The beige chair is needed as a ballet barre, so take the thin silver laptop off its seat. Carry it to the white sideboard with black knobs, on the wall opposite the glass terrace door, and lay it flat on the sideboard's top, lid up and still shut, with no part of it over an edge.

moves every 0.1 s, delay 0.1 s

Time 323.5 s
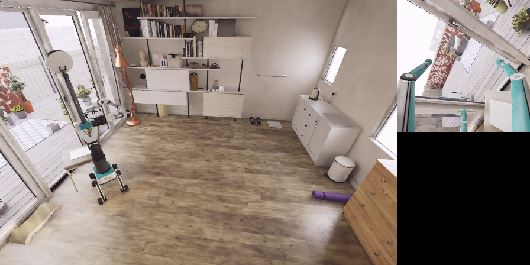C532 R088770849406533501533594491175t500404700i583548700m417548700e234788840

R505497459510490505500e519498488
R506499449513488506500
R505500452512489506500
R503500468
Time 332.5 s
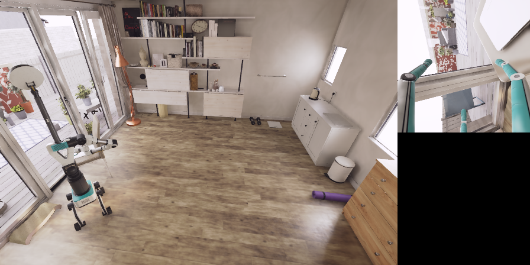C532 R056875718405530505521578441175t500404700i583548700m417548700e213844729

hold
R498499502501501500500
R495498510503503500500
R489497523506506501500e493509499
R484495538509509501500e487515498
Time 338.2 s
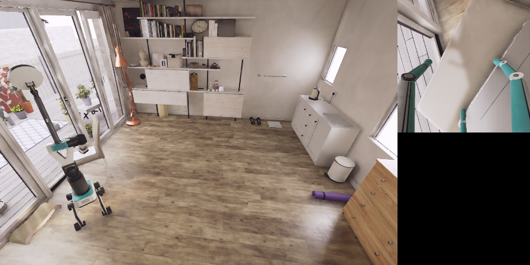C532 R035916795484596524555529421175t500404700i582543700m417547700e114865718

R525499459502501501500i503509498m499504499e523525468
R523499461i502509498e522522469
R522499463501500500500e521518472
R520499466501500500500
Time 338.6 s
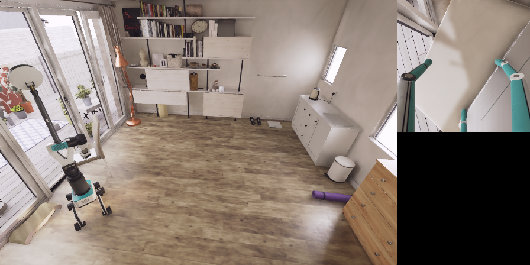C532 R044916782482595526554532422175t500404700i584547700m417549700e123875707

R519499469m498502499
R517499473
R513497478501500500500t500503500i499501499m501500499
R508483485505498502500t500508500i493496500m507496500
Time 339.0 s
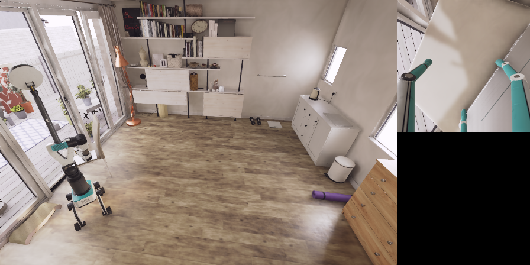C532 R050916771482594527554533422175t500404700i583549700m417549699e130880698

R505468491511495503500t500512500i490493500m511494500
R504463495516493503500t500511500i490493500m510494500e523504503
R504469495518491501500t500511500i491493500m510494500e532504509
R505476494519491500500t500511500i490494500m510494500e535504509
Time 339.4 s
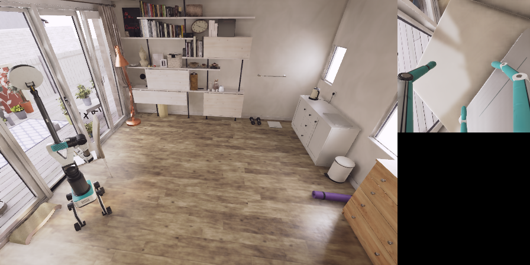C532 R053908768477590536556542429155t500416700i573542700m428542700e136882696

R506481493520491500500t500511500i490494500m510494500
R507486491521492499500t500511500i490494500m510494500
R508490491522492499500t500511500i490494500m510494500
R509493491522492498500t500511500i490494500m510494500
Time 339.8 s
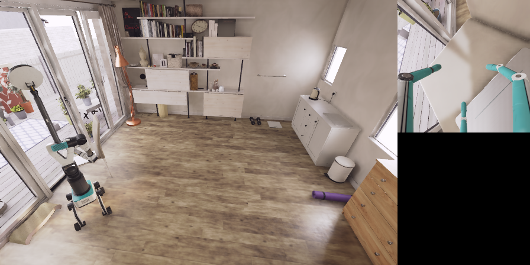C532 R055900767473580554563557447126t500431700i560534700m440534700e149883698

R509493491522492498500t500511500i490494500m510494500
R509493491522492498500t500511500i490494500m511494500
R509494491522492498500t500511500i490494500m511494500
R509494491522492498500t500512500i489494500m511494500
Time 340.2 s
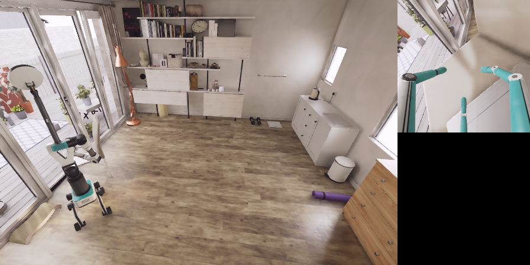C532 R058896765468562572569567472092t500447700i546526700m455526699e165883697

R509495492522492498500t500512500i489494500m510494500e536494499
R510495492522492498500t500512500i489494500m510494500
R510495492522492498500t500504499i495497499m505497499
R510495492522492498500t500514497i483491496m517490496
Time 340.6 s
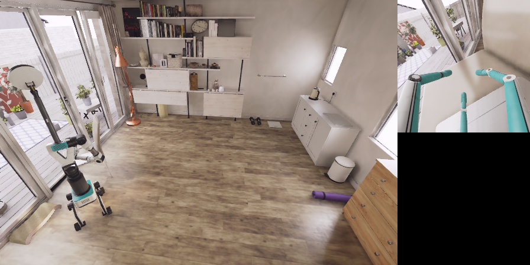C532 R060894764463545581572569494065t500461700i534519700m466519700e174882696

R509494493522492498500t500501500i499500500m501499500
R509494493522491498500t500511499i488493498m512493498
R509495493522491498500t500496501i506503502m493504502e528489507
R510495494522492498500e526489507
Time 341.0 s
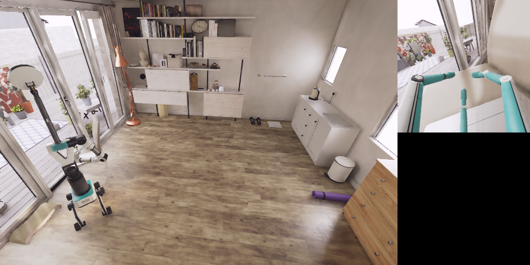C532 R064890762455522587573565522041t500471698i523513698m478513698e187877700

R510495494522492498500t500494501
R510494494522492498500
R509495495521492499500
R506496496515494499500
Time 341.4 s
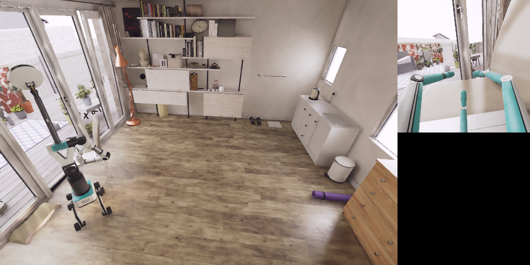C532 R067887760447500585571555544055t500466699i529517699m470517699e194873704

hold
hold
hold
hold
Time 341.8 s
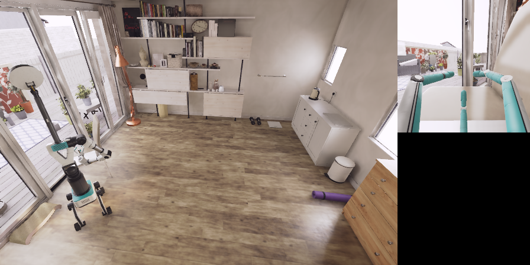C532 R068886759444493582569550552055t500466699i529517699m470517699e195872705

B497500500
B488501500
B476501500
B464501500
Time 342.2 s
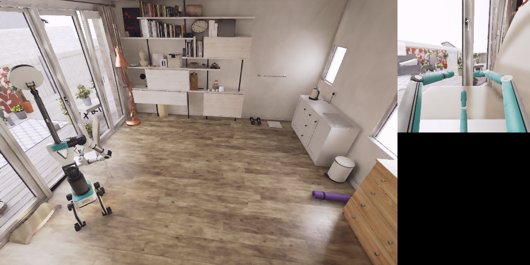C532 R068887758444493582569550552055t500466699i529517699m470517699e196872704

B453501500
B444502499
B438502499
B435502500
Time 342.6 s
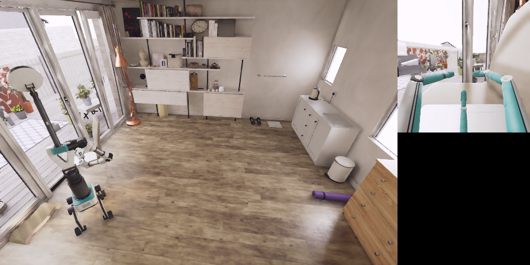C532 R079886742444493582569550552055t500466699i529517699m470517699e207872688

B434502500
B437502499
B443502499
B450502500
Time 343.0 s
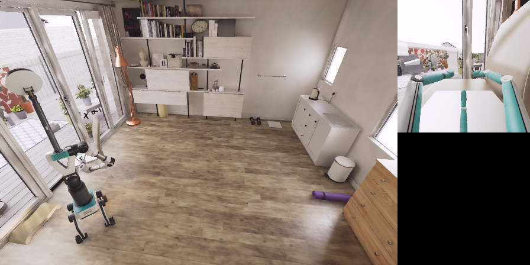C532 R097886717444492582570550552055t500466699i529517699m470517699e226872661

B460501500
B472501500
B485500499
hold
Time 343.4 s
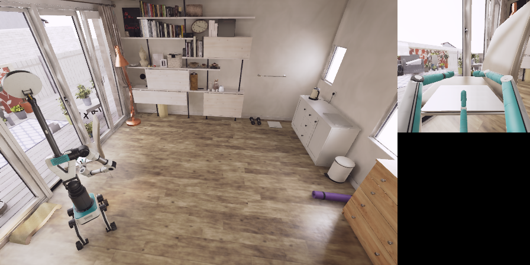C532 R106886704444493582570550552055t500466699i529517699m470517699e233872650

hold
hold
hold
R500519499502500501500
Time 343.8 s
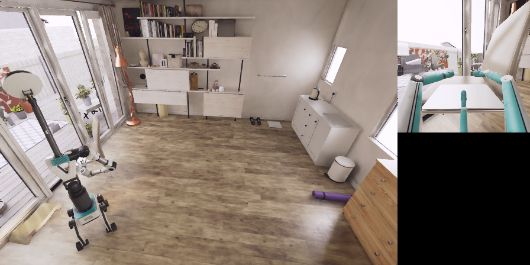C532 R106886704444493583570550552055t500466699i529517699m470517699e233872650

R499540499504500502500
R498555500505500503500
R497555501505500503500
R496550504504500503500
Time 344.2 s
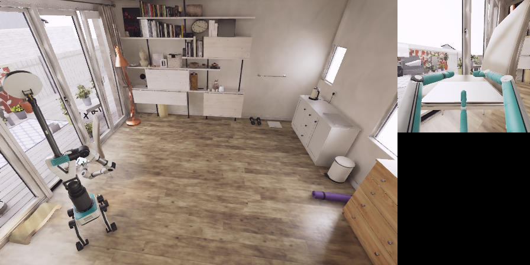C532 R106897704444488582569549553055t500466699i529517699m470517699e229874649

R494544507503500502500
R492536511502500502500
R489529514502500501500
R487520518
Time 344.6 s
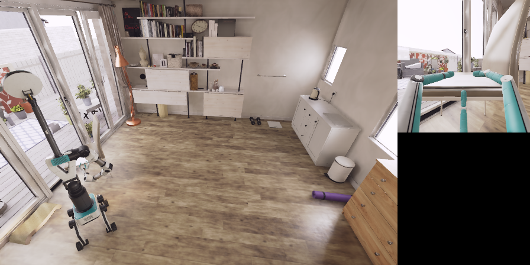C532 R104913706445482582567549556055t500466699i529517699m470517699e219878648

R485514522501500500500
R483507525
R481503527t500502500i498499500m502499500
R481500528t500505500i496498500m504498500
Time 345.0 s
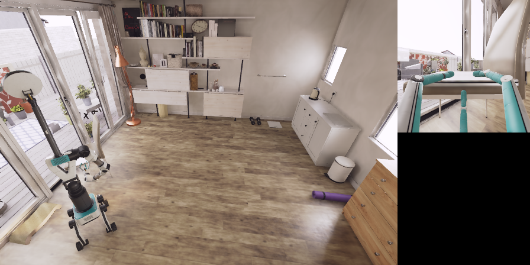C532 R098919715445480581566549557055t500466699i529517699m470517699e208879652

R481499528
R481498529t500504499i495497499m505497499
R482498527t500512497i485491496m515491496
R487498519t500500501i501500500m500500501
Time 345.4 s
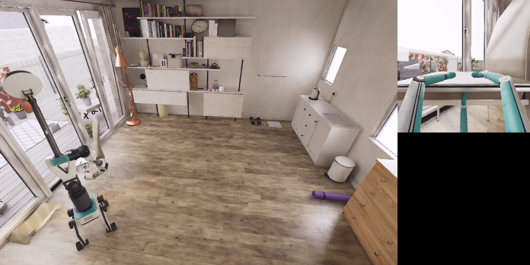C532 R092919725445480581566549557043t500472699i524514699m476514699e200878656

hold
Rt500493502m495503502
Rt500503500i498499501m502499500
Rt500506500i496498501m505497500
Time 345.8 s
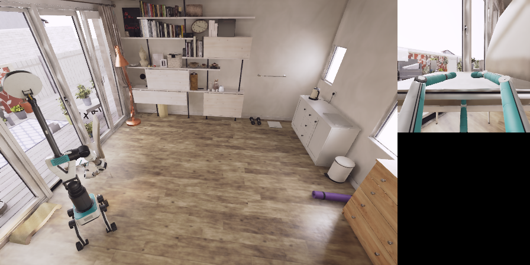C532 R089919729445481581567549557045t500471700i525514699m475514700e198878657

hold
Rt500505500i495498500m501500500
Rt500506500i495497500
Rt500506500i495497500
